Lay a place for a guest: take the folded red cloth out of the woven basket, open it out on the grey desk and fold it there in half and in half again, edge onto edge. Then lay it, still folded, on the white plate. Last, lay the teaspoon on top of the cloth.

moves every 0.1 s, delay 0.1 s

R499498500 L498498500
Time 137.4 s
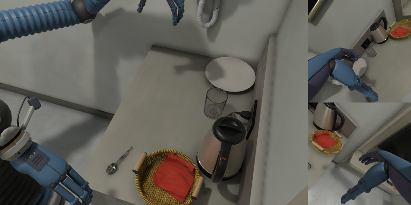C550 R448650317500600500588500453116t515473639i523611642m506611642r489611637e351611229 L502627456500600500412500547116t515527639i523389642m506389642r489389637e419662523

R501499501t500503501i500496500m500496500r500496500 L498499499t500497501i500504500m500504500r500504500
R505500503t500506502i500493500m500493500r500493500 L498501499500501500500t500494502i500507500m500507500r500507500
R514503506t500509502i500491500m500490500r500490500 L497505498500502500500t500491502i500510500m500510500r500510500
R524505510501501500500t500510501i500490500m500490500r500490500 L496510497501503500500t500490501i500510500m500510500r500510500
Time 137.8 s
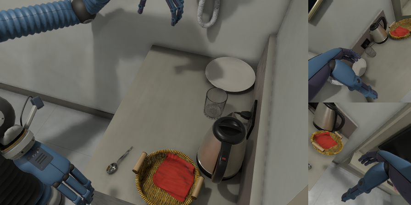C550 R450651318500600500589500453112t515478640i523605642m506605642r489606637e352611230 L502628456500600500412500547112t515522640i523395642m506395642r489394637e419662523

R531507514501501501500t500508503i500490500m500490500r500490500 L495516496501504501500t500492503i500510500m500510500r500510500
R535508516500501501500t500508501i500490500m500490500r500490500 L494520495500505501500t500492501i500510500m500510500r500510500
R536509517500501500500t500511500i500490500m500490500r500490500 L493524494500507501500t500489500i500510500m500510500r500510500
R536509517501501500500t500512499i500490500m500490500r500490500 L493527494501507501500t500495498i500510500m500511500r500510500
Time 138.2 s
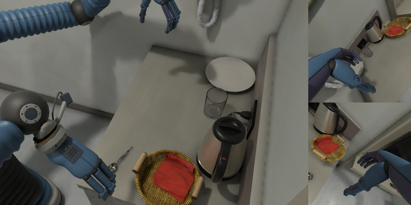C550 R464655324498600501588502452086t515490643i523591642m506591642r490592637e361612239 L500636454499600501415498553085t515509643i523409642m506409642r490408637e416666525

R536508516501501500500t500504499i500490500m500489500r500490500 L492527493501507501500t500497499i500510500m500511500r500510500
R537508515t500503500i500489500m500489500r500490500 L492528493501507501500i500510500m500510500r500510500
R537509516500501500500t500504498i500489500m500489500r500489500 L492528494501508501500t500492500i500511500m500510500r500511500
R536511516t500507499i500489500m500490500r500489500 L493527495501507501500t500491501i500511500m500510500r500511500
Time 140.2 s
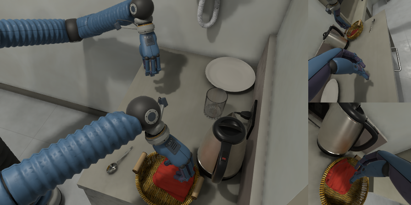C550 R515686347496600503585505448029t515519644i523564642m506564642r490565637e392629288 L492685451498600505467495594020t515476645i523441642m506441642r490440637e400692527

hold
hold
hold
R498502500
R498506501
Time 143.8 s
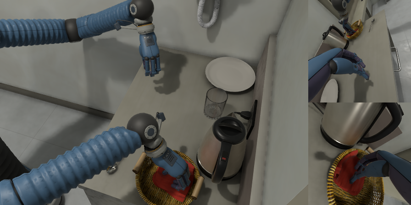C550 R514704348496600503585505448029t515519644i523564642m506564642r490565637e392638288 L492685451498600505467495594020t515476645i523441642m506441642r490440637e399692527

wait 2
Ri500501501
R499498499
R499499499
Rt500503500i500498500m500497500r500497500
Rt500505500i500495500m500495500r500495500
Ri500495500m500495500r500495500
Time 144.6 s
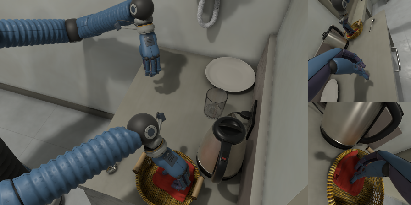C550 R514704348496600503585505448029t514519644i523563642m506563642r490564637e392638288 L492685451498600505467495594020t515476645i523441642m506441642r490440637e399692527

Rt500505500i500495500m500495500r500495500
Rt500505500i500495500m500495500r500495500
Rt500505500i500495500m500495500r500495500
Rt501505500i500495500m500495500r500495500
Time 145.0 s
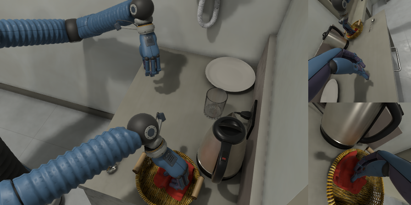C550 R514704348496600503585505448016t514524644i523556642m506556642r490557638e392638288 L492685451498600505467495594020t515476645i523441642m506441642r490440637e399692527

Rt501505500i500495500m500495500r500495500
Rt500505500i500495500m500495500r500495500
Rt500505500i500495500m500495500r500495500
Ri500494500m500495500r500495500
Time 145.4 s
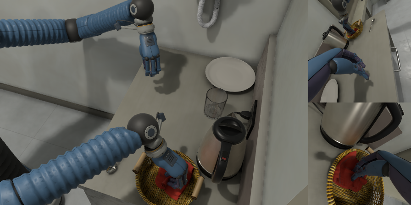C550 R514704348496600503585505448006t515528644i523550642m506549642r490550638e392638288 L492685451498600505467495594020t515476645i523441642m506441642r490440637e399692527

Rt501505499i500494499m500494499r500495500
Ri500493499m500494499r500495500
Rt501503500i499496498m500498499
Rt501507500i498494497m500496498
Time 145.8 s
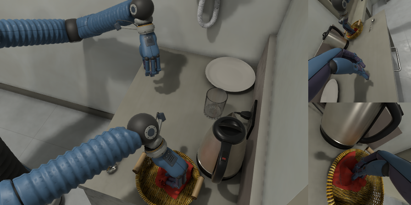C550 R514704348496600503585505448001t514530644i524546643m506545643r490544638e392638288 L492685451498600505467495594020t515476645i523441642m506441642r490440637e399692527

Rt501512499i497492496m500495497
Rt501513499
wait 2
R498494500
R498487501
R497473502
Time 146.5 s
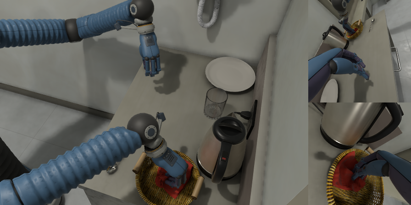C550 R514704348496600503585505448000t514531644i524545643m507546643r490542638e392638288 L492685451498600505467495594020t515476645i523441642m506441642r490440637e399692527

R496462504
R496453505
R494451509
R490457520499498501500
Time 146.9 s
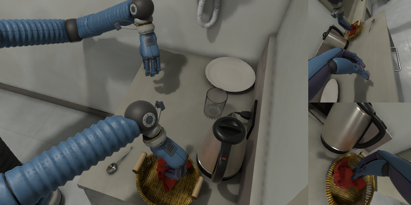C550 R513690350496600503585505448000t514531644i524545643m507546643r490542638e392630288 L492685451498600505467495594020t515476645i523441642m506441642r490440637e399692527

R485468531498496502500
R481481540497495502500
R479490545497494502500
R478494547497494502500e507501527
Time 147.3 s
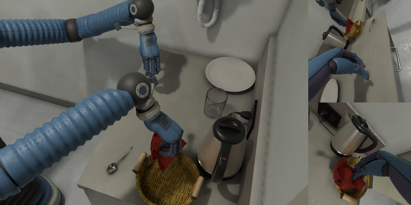C550 R507676361494600500587505452000t514531644i524545643m507546643r490542638e393622292 L492685451498600505467495594020t515476645i523441642m506441642r490440637e399692527

R477497546497494502500
R476502545497494502500
R475506543496495502500
R473510542496496502500
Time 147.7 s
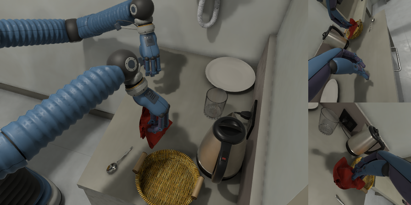C550 R498676381492599494591505460000t514531644i524545643m507546643r490542638e395620301 L492685451498600505467495594020t515476645i523441642m506441642r490440637e399692527

R472513541496496502500
R472515540496496501500
R473515539496497501500
R476516534497497502500e505520528
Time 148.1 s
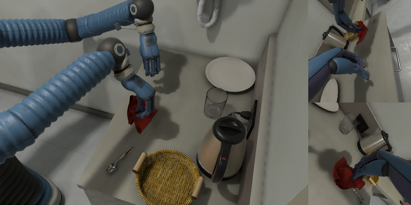C550 R486682398490599487594505465000t514531644i524545643m507546643r490542638e396621311 L492685451498600505467495594020t515476645i523441642m506441642r490440637e399692527

R480519526e504532520
R485524513502499500500e502535506
R491525499505500498500e500528492
R493523488507500497500e498524480
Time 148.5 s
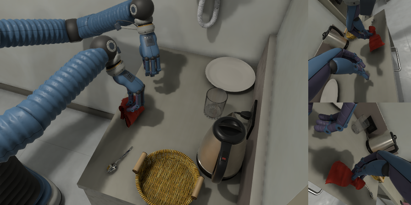C550 R478691409489598485594505468000t514531644i524545643m507546643r490542638e397630316 L492685451498600505467495594020t515476645i523441642m506441642r490440637e400692527

R492520483508500497500
R493516483508500497500
R494516486507500498500
R496514492505501499500
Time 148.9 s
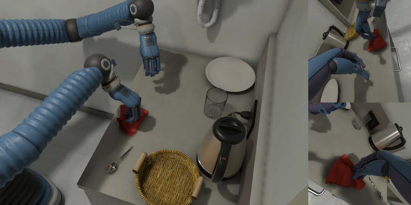C550 R476701404494600496595505468000t514531644i524545643m507546643r490542638e396638304 L492685451498600505467495594020t515476645i523441642m506441642r490440637e400692527

R498511497504501499500
R499506499
hold
hold
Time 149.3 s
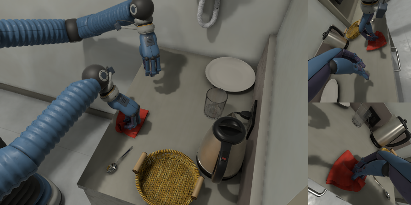C550 R475706403495600502595505468000t514531644i524545643m507546643r490542638e395642299 L492685451498600505467495594020t515476645i523441642m506441642r490440637e400692527

hold
R499498500
hold
Rm499494497
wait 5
Rt501511500i497493497m500495498
Rt501503501i499501499m500503499r499508501
Rt501491501i500515500m500513499r499521501
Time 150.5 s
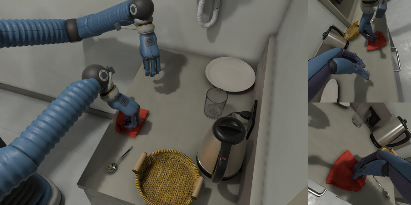C550 R475706403495600502594506468000t514531644i524545643m506546643r490542638e395642299 L492685451498600505467495594020t515476645i523441642m506441642r490440637e400692527

Rt501483500i500519499m500519499r500525501
Rt500481499i500519499m500514499r501515499
Rt500486499i499512500m500512500r501509499
Rt500494499i499508500r500504499
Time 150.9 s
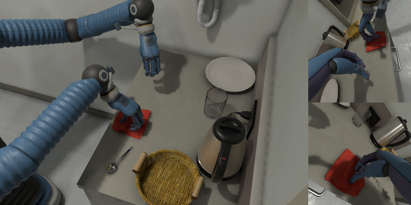C550 R475706402495600502594506468033t515516644i523564642m506563642r489567638e395642299 L492685451498600505467495594020t515476645i523441642m506441642r490440637e400692527

Rt500501500i500505500
hold
Rt500503501i500498500m500498500r500497500
Rt500506501i500494499m500497499r500494500
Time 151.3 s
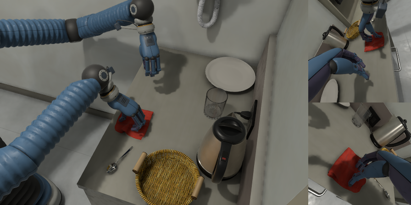C550 R475706403495600502595505468044t515512644i523572642m506570642r489571637e395642299 L492685451498600505467495594020t515476645i523441642m506441642r490440637e400692527

Rt500508501i500493499m500496499r500494500
Rr500496500
Rt500501500i500499501r500497500
Ri500500501m500498501r500497500
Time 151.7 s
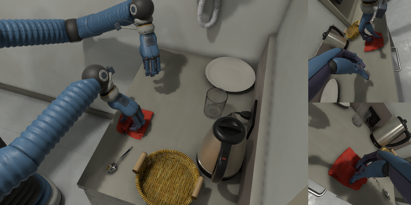C550 R475706402495600502594505468031t515519645i523565641m506566641r489564637e395642299 L492685451498600505467495594020t515476645i523441642m506441642r490440637e400692527

R499497500r500497500 L498498499
R499492500t500499499 L497498495500502500500
R498486499t500501500i500498500m500498500r500498500 L495499491500505500500
R496478494500499500500t500506500i500496499m500497499 L494499488500507500500
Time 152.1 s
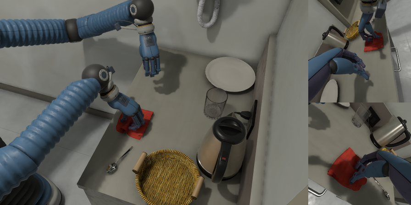C550 R475705403495600502594506468031t515518645i523565642m506564642r489561637e395642299 L492685450498600505468495594020t515476645i523441642m506441642r490440637e400692526

R492474487500497500500t500510501i499494499m500496499r500498500 L493500486500508500500
R499499500500500500500t500499499i500500501m500499500r500501500 L499498500500500500500
Rt500499499i500499501m500498501r500501500
Rt500500499i500501500m500500501
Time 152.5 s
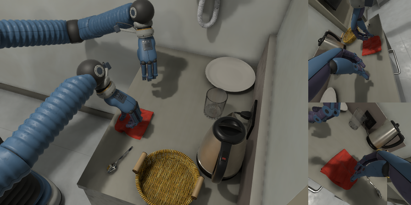C550 R474699400495600502595505469021t515525645i522560641m506561641r489559637e394638297 L490685447499600505474495596021t515476645i523441642m506441642r490440637e401692525

R499497500t500508500i500497499m500498499 L499498500
Rt500511500i500494498m500497498
R498498499t500498500i501499501m500499500 L498497499
R498495498 L497497498
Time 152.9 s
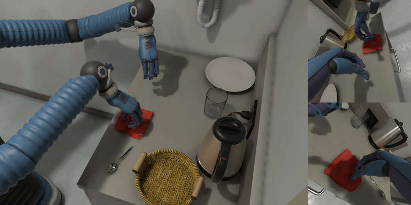C550 R475701402495600502595506468013t515530644i523558641m506559641r489560637e395639298 L491686448498600505473495596021t515476645i523441642m506441642r490440637e401692526

R497491497500499500500i500502501 L497498496500502500500
R496489496 L496498494500503500500
R496489495500499499500 L496498494501503499500
R490489483500496499500 L495499491501504499500
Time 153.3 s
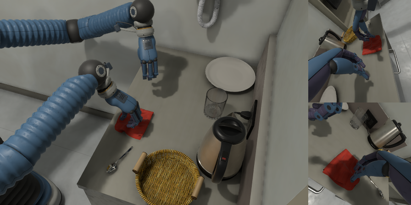C550 R474699401495600502595506469020t515524644i523559642m506559642r489560637e394638297 L490685447498600505475495597021t515476645i523441642m506441642r490440637e401692525

R482490466500491500500 L493500487500506500500
R478492455500489500500 L492501482500508500500
R476493453500489500500 L491502478500508500500
R476493454500489501500 L488504472500509500500
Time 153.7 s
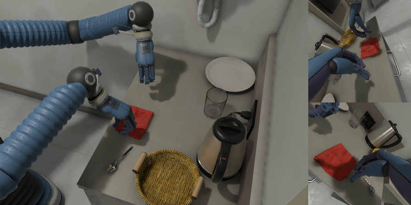C550 R468695388496600501598504479020t515524644i523559642m506559642r489560637e390635281 L488686441500600506483494598021t515476645i523441642m506441642r490440637e403693523

R476492455500489501500 L485506465500510500500
R478493459500490500500 L483507459500511500500
R481494464500491500500 L482508456500512500500
R486496473500493501500 L482508456499512500500
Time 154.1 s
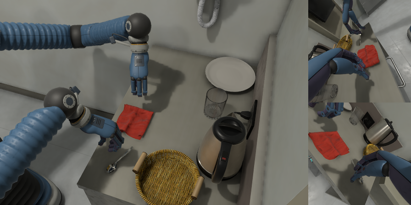C550 R459693369496600500600504495020t515524644i523559642m506559642r489560637e379633260 L483689427500600506497494600021t515476645i523441642m506441642r490440637e407695517

R490496483500496501500 L482508456499512500500
R494497492 L484508459500511500500
R498498497500499500500 L485506464500510500500
L488504473500508500500
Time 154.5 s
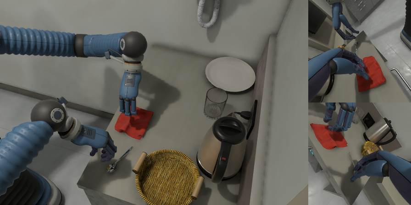C550 R455692361495600500600505502020t515524644i523559642m506559642r489560637e374632251 L476694408501600506515494599021t515476645i523441642m506441642r490440637e413700506

L492502482499505500500
L495500490
L497498497500501500500
L499498500
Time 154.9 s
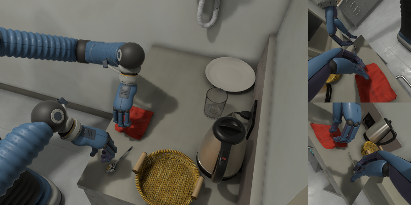C550 R455692361495600500600505503020t515524644i523559642m506559642r489560637e373632251 L473696400502600505523495597021t515476645i523441642m506441642r490440637e416703501

hold
R498498499
L498501499
L498505497
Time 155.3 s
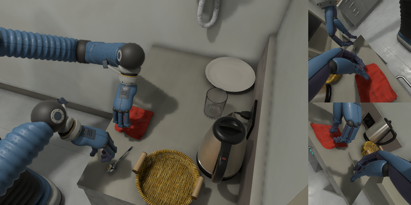C550 R455692361495600500600505503020t515524644i523559642m506559642r489560637e373632251 L473696400502600505524494597021t515476645i523441642m506441642r490440637e416702500

L498511497
L498516497
L498516498
L499511499
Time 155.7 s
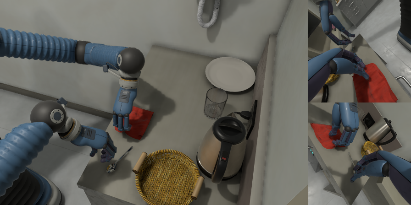C550 R455692361495600500600505503020t515524644i523559642m506559642r489560637e373632251 L472701399502600505524494597021t515476645i523441642m506441642r490440637e414704501

R499498500 L499506500
L499504500
L499502500
hold
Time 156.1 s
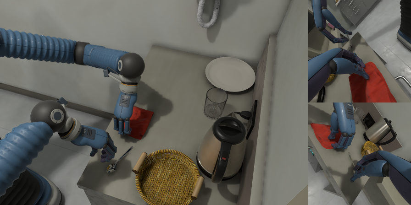C550 R455692361495600500600505503020t515524644i523559642m506559642r489560637e373632251 L472705399502600505523494597021t515476645i523441642m506441642r490440637e413706501

hold
L499498499
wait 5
L498497500
L497496500
hold
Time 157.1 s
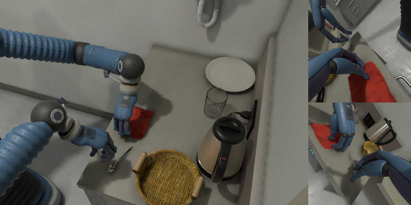C550 R455692361495600500600505503020t515524644i523559642m506559642r489560637e373632251 L472706399502600505523494597021t515476645i523441642m506441642r490440637e412706501

hold
L499498499
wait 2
L499499500
hold
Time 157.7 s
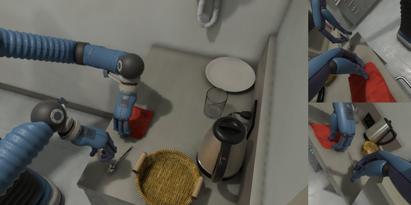C550 R455692361495600500600505503020t515524644i523559642m506559642r489560637e373632251 L472705398502600505523494597021t515476645i523441642m506441642r490440637e413706501

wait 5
L499499500
hold
hold
hold
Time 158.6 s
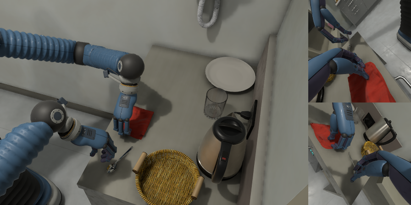C550 R455692361495600500600505503020t515524644i523559642m506559642r489560637e373632251 L472706399502600505523494597021t515476645i523441642m506441642r490440637e412706502

hold
Lt500499500i500501500m500501500r500502500
Lt500496499i500504500m500505500r500505500
Lr500505500
Lt500495500i500505500m500505500r500505500
Lt500495499i500505500m500505500r500505500
Lt500495499i500505500m500505500r500505500
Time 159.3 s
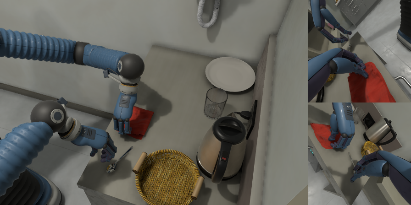C550 R455692361495600500600505503020t515524644i523559642m506559642r489560637e373632251 L472706399502600505523494597011t515472644i523445642m506446642r490446638e412706501

Lt500495499i500505500m500505500r500505500
Lt500495499i500505500m500505500r500505500
Lt500495499i500505500m500505500r500505500
Lt500495499i500505500m500505500r500505500
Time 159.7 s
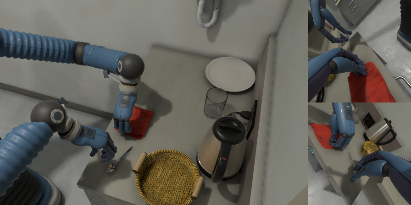C550 R455692361495600500600505503020t515524644i523559642m506559642r489560637e373632251 L472706399502600505523494597000t515464643i523452642m506452642r490453638e412706502

Lt500495499i500506499m500506499r500504500
Lt500496500i499503499m500502499
Lt500492499i498505497m500503498
Lt500487498i497507496m500504497
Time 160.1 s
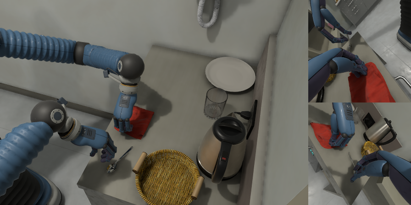C550 R455692361495600500600505503020t515524644i523559642m506559642r489560637e373632251 L472706399502600505523494597000t515463643i524454643m506455643r490458638e412706501

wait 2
Lt501488499
L499493501
L500487502
L501479504
L501474506
